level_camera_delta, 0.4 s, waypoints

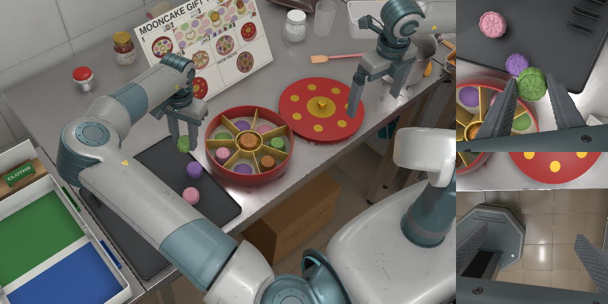R 360 911 842, 0 100 0, 87 0 49, 128. L -121 1041 818, 0 100 -1, -90 0 43, 42. Camera 1159, 0 80 60, 100 0 0

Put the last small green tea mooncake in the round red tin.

R500500500500500500500 L592508591501500500497
